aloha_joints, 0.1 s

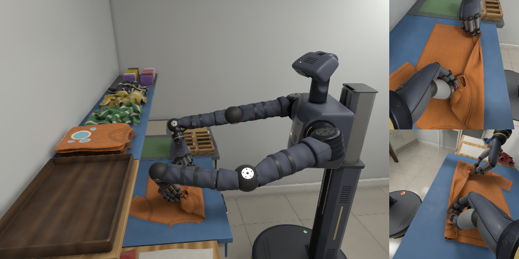R joints 80 -6 -59 8 94 -98 -68, 601 -35 833, -42 -8 -90, -1 100 -8, 0, tips 16 45 122, 22 60 125, 4 59 124, -12 54 122, -28 57 109. L joints 73 24 -52 35 89 -97 -31, 620 230 840, -56 -10 -82, -57 76 30, 0, tips 13 -50 120, 21 -58 126, 4 -56 125, -12 -51 122, -27 -53 109. Torso joints 595. Base. Camera 461 1144 1556, 10 -91 -41, -100 -9 -2
[1.271, 0.419, -0.900, 0.611, 1.546, -1.689, -0.541, 0.00, 0.013, -0.050, 0.120, 0.021, -0.058, 0.126, 0.004, -0.056, 0.125, -0.012, -0.051, 0.122, -0.027, -0.053, 0.109, 1.403, -0.097, -1.032, 0.146, 1.649, -1.718, -1.178, 0.00, 0.016, 0.045, 0.122, 0.022, 0.060, 0.125, 0.004, 0.059, 0.124, -0.012, 0.054, 0.122, -0.028, 0.057, 0.109, 0.595, 0.000, 0.000, 0.000]

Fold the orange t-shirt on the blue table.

[1.271, 0.419, -0.900, 0.610, 1.546, -1.689, -0.541, 0.00, 0.016, -0.039, 0.121, 0.020, -0.060, 0.124, 0.004, -0.064, 0.124, -0.013, -0.065, 0.122, -0.029, -0.065, 0.110, 1.408, -0.106, -1.032, 0.125, 1.648, -1.719, -1.189, 0.01, 0.016, 0.038, 0.122, 0.021, 0.062, 0.124, 0.004, 0.065, 0.125, -0.012, 0.066, 0.122, -0.028, 0.067, 0.110, 0.595, 0.000, 0.000, 0.000]
